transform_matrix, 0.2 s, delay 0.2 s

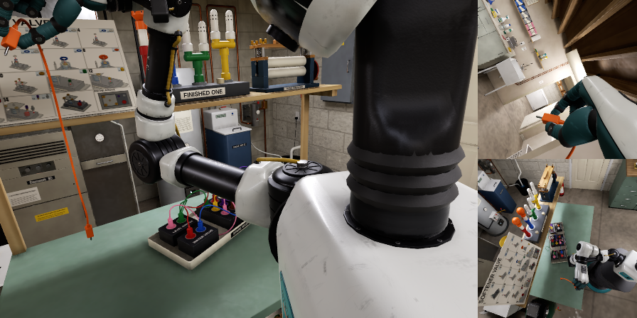R 420 -269 610, 75 9 -65, 43 69 58, 2, tips 17 34 124, 17 57 126, 6 45 63, -10 43 56, -22 42 51. Base. Camera 123 163 547, -2 -95 -32, -100 4 -6
matrix: -0.504 0.426 0.752 0.420 0.715 0.694 0.086 -0.269 -0.485 0.580 -0.654 0.610; gripper: 0.002; thumb: 0.017 0.034 0.124; index: 0.017 0.057 0.126; middle: 0.006 0.045 0.063; ring: -0.010 0.043 0.056; little: -0.022 0.042 0.051
base: 0.000 0.000 0.000

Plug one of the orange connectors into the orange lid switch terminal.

matrix: -0.514 0.410 0.753 0.418 0.698 0.711 0.090 -0.269 -0.499 0.572 -0.652 0.612; gripper: 0.000; thumb: 0.018 0.041 0.122; index: 0.017 0.051 0.124; middle: 0.006 0.045 0.064; little: -0.021 0.041 0.052
